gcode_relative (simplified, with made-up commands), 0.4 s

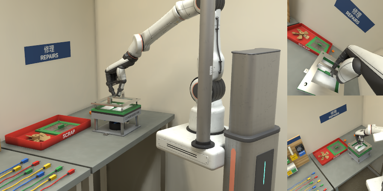R 554 123 191, 1 0 -100, 94 34 1, 0, tips 21 51 175, 23 79 177, 9 63 89, -15 60 79, -31 60 72. Base. Camera -953 1188 605, 75 -62 -23, -64 -77 0

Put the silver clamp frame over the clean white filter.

G91 G1 X0.0 Y0.1 Z-7.1
